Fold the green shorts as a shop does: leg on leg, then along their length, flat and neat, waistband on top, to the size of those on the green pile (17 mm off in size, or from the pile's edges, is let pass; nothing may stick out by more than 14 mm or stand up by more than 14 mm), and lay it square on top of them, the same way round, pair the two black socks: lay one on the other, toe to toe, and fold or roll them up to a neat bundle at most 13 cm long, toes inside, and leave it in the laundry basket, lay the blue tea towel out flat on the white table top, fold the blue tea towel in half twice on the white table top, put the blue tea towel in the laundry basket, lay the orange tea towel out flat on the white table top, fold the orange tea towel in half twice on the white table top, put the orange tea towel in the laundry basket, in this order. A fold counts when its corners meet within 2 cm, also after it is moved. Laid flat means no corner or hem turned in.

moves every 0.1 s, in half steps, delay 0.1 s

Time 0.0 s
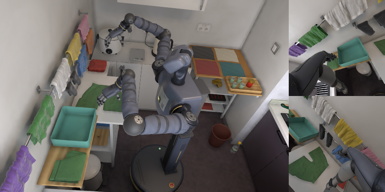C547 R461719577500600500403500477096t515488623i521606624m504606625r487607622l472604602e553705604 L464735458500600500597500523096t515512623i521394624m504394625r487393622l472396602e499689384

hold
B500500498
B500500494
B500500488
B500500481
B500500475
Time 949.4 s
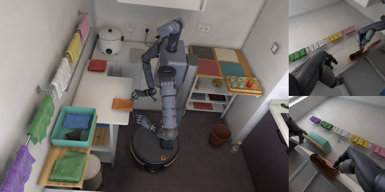C547 R498835550422549461459413472000t504547623i518545624m506546562r490543556l478542551e525789640 L509844508419543540539590480031t515485624i515422625m507456574r490460566l479461560e562781437

R495478486515502500500
R496478484515500500500
R496478484515498500500
R496478484515498500500e484494498
R494478486515500500500
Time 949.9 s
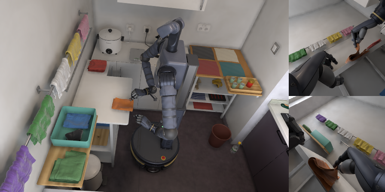C547 R497829547422554469459418461000t504547623i518545624m506546562r490543556l478542551e524788641 L509844508419543540539590480031t515485624i515422625m507456574r490460566l479461560e562781437

R491480487515500500500
R487484488513500499500
R484486489509500498500
R487494496502500501500
R491502504494500500500
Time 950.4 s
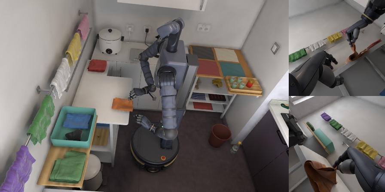C547 R494825544422558475458423452000t504547623i518545624m506546562r490543556l478542551e520787641 L509844508419543540539590480031t515485624i515422625m507456574r490460566l479461560e562781437

R493514509487500501500
R496522513483500502500
R500526516483500502500
R502526517484500500500
R502524515484500500500
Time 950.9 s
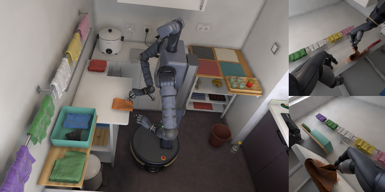C547 R492829547422553468459417462000t504547623i518545624m506546562r490543556l478542551e521787641 L509844508419543540539590480031t515485624i515422625m507456574r490460566l479461560e562781437

R500522515485500500500
R503520513487500501500
R503520511487500501500
R502516509489500501500
R502510507494500500500
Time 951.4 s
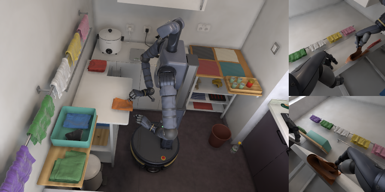C547 R493835550422549461459413473000t504547623i518544623m506546562r490543556l478542551e524789641 L509844508419543540539590480031t515485624i515422625m507456574r490460566l479461560e562781437

R501506504
hold
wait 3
R502500501
R504502501498500499500
R507504504e499502496
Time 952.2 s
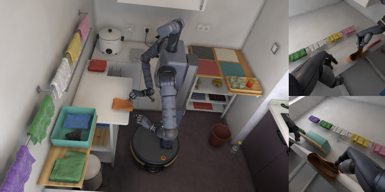C547 R493836550422548460459412475000t504547623i518544623m506546562r490543556l478542551e525789640 L509844508419543540539590480031t515485624i515422625m507456574r490460566l479461560e562781437

R510504503498500501500e500502494
R510504503496500501500
R512506503
R512506503498500499500
R510506503498500499500
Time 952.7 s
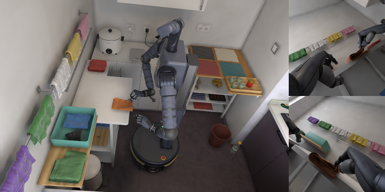C547 R495837551422547459459412477000t504547623i518544623m506546562r490543556l478542551e525790639 L509844508419543540539590480031t515485624i515422625m507456574r490460566l479461560e562781437

R508504502
R506504502498500499500
R504502501
hold
hold
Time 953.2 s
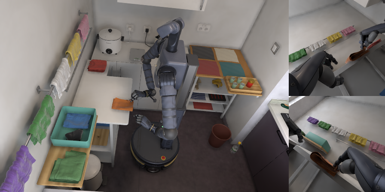C547 R497838552422546458459411479000t504547623i518544623m506546562r490543556l478542551e527790639 L509844508419543540539590480031t515485624i515422625m507456574r490460566l479461560e562781437

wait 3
Rt512509498i501494497m500499503r500499502l500499501
R498498499t509496501i498507501m500499504r500496504l500499503
Rt508487501i497516502m500498510r500498508l501498506
R498496501t509484502i496519503m500499507r500499507
R498496501t513483502i496521503m500500506
R498496499i498510501m500499503r500500502l500500502
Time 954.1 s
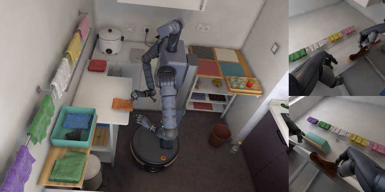C547 R497838552422546458459411479000t509538623i516556625m506544571r490540563l479540556e526790639 L509844508419543540539590480031t515485624i515422625m507456574r490460566l479461560e562781437

R500496500t504497500i500501500m500499503r500500502l500500502
Rt501499501i500497500r500500501
R500500500t499501501
Rt498502500
hold
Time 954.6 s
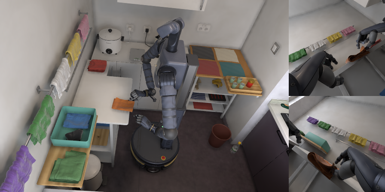C547 R497837552422546458459411479007t517530624i515562625m506543574r490540566l479540559e526790640 L509844508419543540539590480031t515485624i515422625m507456574r490460566l479461560e562781437

hold
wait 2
R502500507
R505498514501500502500
R506496522
R509496529
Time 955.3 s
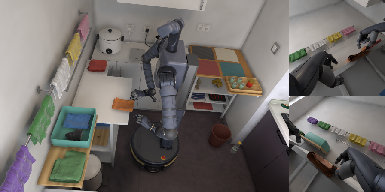C547 R497837553422546458459411478005t515532624i515561625m506543574r490540566l479540559e527789641 L509844508419543540539590480031t515485624i515422625m507456574r490460566l479461560e562781437

R509496534
R509494534
R506492533503496497500
R499488533505490491500
R490482535508486488500
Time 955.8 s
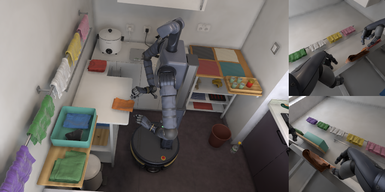C547 R499835561422547458459412477005t515532624i515561625m506543574r490540566l479540559e528786648 L509844508419543540539590480031t515485624i515422625m507456574r490460566l479461560e562781437

R485480533508486488500e496450559
R481478532508486488500
R479478530508484488500
R476482527510484488500e497446547
R475488522510484488500e507452541
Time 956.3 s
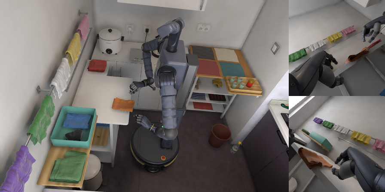C547 R496830570434558452453419465005t515532624i515561625m506543574r490540566l479540559e525772662 L509844508419543540539590480031t515485624i515422625m507456574r490460566l479461560e562781437

R476494520507484489500e502458532
R474496520507484491500
R472500517508482492500
R469498516508482492500
R465498515508484494500
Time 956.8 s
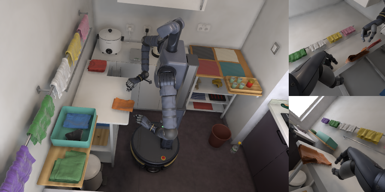C547 R489829575448568449453427451005t515532624i515561625m506543574r490540566l479540559e524761671 L509844508419543540539590480031t515485624i515422625m507456574r490460566l479461560e562781437

R465498515508484494500
R463498513508482494500
R461500512508482494500
R461500508508484494500
R461500506508484494500
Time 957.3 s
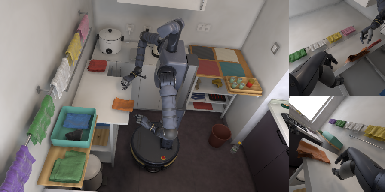C547 R480829579460574446457433439005t515532624i515561625m506543574r490540566l479540559e519752672 L509844508419543540539590480031t515485624i515422625m507456574r490460566l479461560e562781437

R468498504505488495500
R476498504504492495500
R489500501503496497500
hold
hold
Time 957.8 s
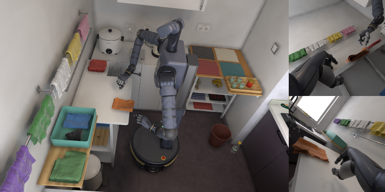C547 R473829580469579447461438432005t515532624i515561625m506543574r490540566l479540559e513747671 L509844508419543540539590480031t515485624i515422625m507456574r490460566l479461560e562781437

R500498500
hold
R499502496498498501500
R499508489495498503500
R497512481493496504500
R496514478491496504500
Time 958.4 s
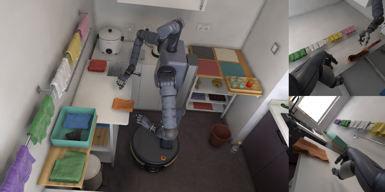C547 R473829579469578446462437432005t515532624i515561625m506543574r490540566l479540559e512748670 L509844508419543540539590480031t515485624i515422625m507456574r490460566l479461560e562781437

R495514474490496506500
R495516474490496506500
R493514473490496506500
R493514473491496504500
R491512471493498504500
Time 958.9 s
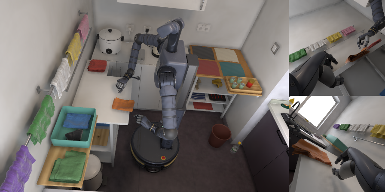C547 R472833571468571437468429437005t515532624i515561625m506543574r490540566l479540559e508754663 L509844508419543540539590480031t515485624i515422625m507456574r490460566l479461560e562781437

R491512471497498503500
R493512473498498501500
R492508475
R493506479498500501500
R494504484
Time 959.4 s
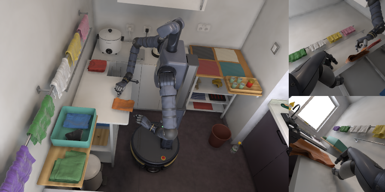C547 R469836564468567434470426440005t515532624i515561625m506543574r490540566l479540559e504760656 L509844508419543540539590480031t515485624i515422625m507456574r490460566l479461560e562781437

hold
hold
hold
hold
R501500498
R499500496
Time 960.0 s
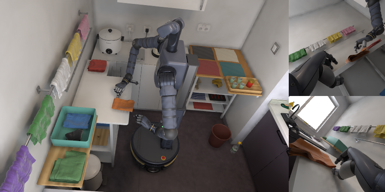C547 R469837562467567433471425440005t515532624i515561625m506543574r490540566l479540559e504761655 L509844508419543540539590480031t515485624i515422625m507456574r490460566l479461560e562781437

R498500493
R496500493500498500500
R496502491
R496502491
R498500491
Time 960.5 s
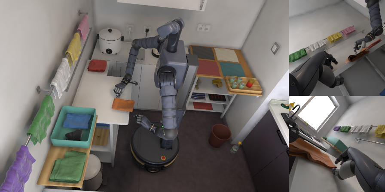C547 R468837560468567433471425440005t515532624i515561625m506543574r490540566l479540559e503761654 L509844508419543540539590480031t515485624i515422625m507456574r490460566l479461560e562781437

R498500491
R498500491
R496500491
R496500493
R497500495
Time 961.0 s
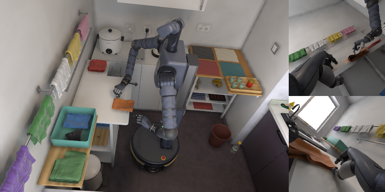C547 R467837557468567433471425440005t515532624i515561625m506543574r490540566l479540559e502762652 L509844508419543540539590480031t515485624i515422625m507456574r490460566l479461560e562781437

hold
hold
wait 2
R500496500
R501496498500502500500
R499496498
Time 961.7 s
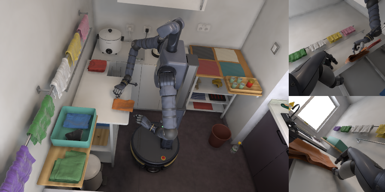C547 R467837557468567433471425440005t515532624i515561625m506543574r490540566l479540559e502762652 L509844508419543540539590480031t515485624i515422625m507456574r490460566l479461560e562781437

R497496495
R496496493
R498498491
R498500493
R498500493
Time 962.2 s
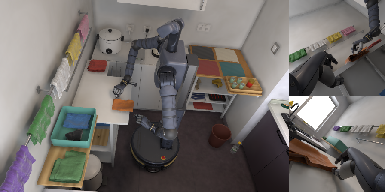C547 R466836555467567433471425440005t515532624i515561625m506543574r490540566l479540559e502762651 L509844508419543540539590480031t515485624i515422625m507456574r490460566l479461560e562781437

R498500493
R498500493
hold
hold
R500500500
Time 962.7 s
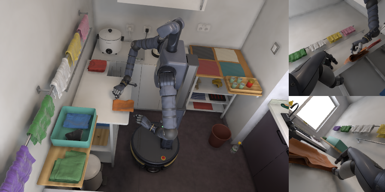C547 R466836554467567433471425440005t515532624i515561625m506543574r490540566l479540559e501763650 L509844508419543540539590480031t515485624i515422625m507456574r490460566l479461560e562781437

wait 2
Rt500504500i501495500
R499500502
Rt500504500i501495500
R501502504502500499500t500504500i500495500
R501504504t500504500i500495500
R501504502500500500500t500504500i501494499
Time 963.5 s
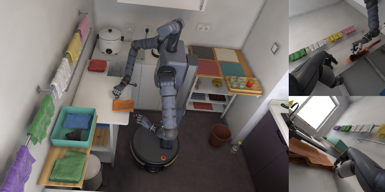C547 R466836554468568434470426439000t515537624i516555626m506543574r490540566l479540559e501763651 L509844508419543540539590480031t515485624i515422625m507456574r490460566l479461560e562781437

R501504502t500504500i501494499
Rt500505500
R501502502t500506500i501494499
Rt500508499
R502502501t501507498i501493498
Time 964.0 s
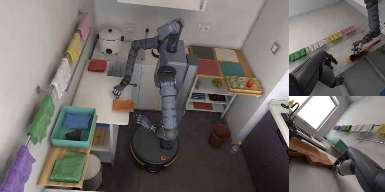C547 R466837555467567434470426440000t515539626i517553626m506543574r490540566l479540559e502763651 L509844508419543540539590480031t515485624i515422625m507456574r490460566l479461560e562781437

Rt501512495i501489496m500500497r500500498l500500499
Rt502516494i502485495r500500497l501500497
Rm500500497r500500497
Rm500500497r500500497l501501498
Rt502517495m500500497r500500497l500500498
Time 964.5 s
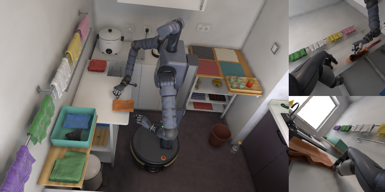C547 R466837555467567434470426440000t514538625i517551625m506543571r490540563l479540556e502763651 L509844508419543540539590480031t515485624i515422625m507456574r490460566l479461560e562781437

Rt502518495i503486495m500500497r500500497l500500498
Rm500500497r500500497l500500498
Rt503518495i501488495m500500497r500500497l500501498
Rm500500497l500501498
Rm500500497r500501498l500501498
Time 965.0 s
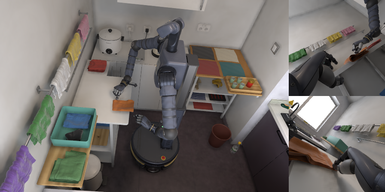C547 R466837555467567434470426440000t510545624i519546624m506543566r490540559l479541553e502763651 L509844508419543540539590480031t515485624i515422625m507456574r490460566l479461560e562781437

Rm500501497
Rl500501499
Rr499501499 L500498500t500504500i500496500
Rt507506498i500496498m500500502r499500501l500500501 L498490506499500496500t500512500i500487500
Rt507495500i498508501m500501504r500499506l501498504 L497478512496500493500t500520500i500480500
Rt507488500i498515501m500499505r500499505l500499505 L493466517493500488500
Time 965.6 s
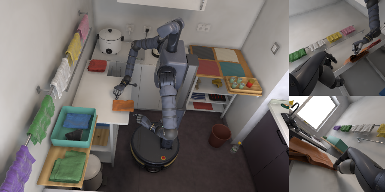C547 R466837555467567434470426440000t508544624i517547624m506545564r490541558l478542552e502763651 L509842509420545540540589480043t515492624i515413625m507456574r490460566l479461560e562781437

Rt507488500i498515501m500499508l500499503 L492456523490500483500
Rm500497505r500500502l500500502 L489454524491500481500t500503500
Rm500499504r500500502l500500502 L487456523491500479500
Rm500500502r500500502 L484464520489498478500
R500498500500498500500r500500502l500500502 L485472519489496478500
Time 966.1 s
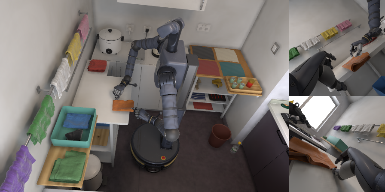C547 R466837555467567434470426440006t515532624i516562625m506543573r490540563l478540557e502763651 L506832514429561535555579473062t515506624i515401625m507456574r490460566l479461560e562773429

Rr500500502 L483476516492490477500
L481478516494486476500
Rr500500501l501499501 L479480515492486475500
R499498502 L478482513492486475500
L474484512492484477500
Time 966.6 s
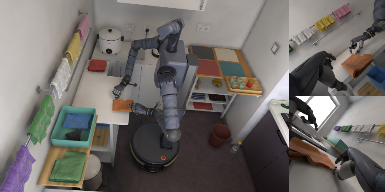C547 R466837555468567433471426439007t515531624i515563625m506543574r490540566l479540559e501763650 L502827518442578524574562474062t515506624i515401625m507456574r490460566l479461560e563771428

R498498501 L472486511492484477500
L472488511492484475500
L472490511492486475500
R500498500 L470492512490486475500
L469494514490484475500
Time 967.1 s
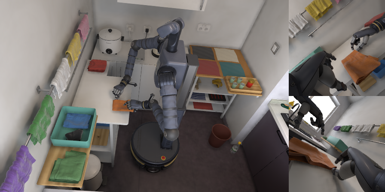C547 R466837555468567433471426439007t515531624i515563625m506543574r490540566l479539560e501762651 L496824520457589512587545481062t515506624i515401625m507456574r490460566l479461560e563777433

R499498502 L469498516492486475500
R501500504 L466504518495486474500
R500500508 L464510519497486472500
R501500511 L461516520499486473500
R501498513 L459522520499488475500
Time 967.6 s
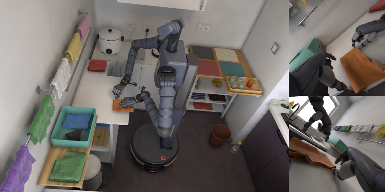C547 R466837556468567433471426439007t515531624i515563625m506543574r490540566l479539560e501762651 L487825525481598502598519493062t515506624i515401625m507456574r490460566l479461560e554789446

R502498515 L461524520498488477500
R501498513 L468520518499490481500
R502500509 L478514513499494487500
L488508505500498494500
L496502501
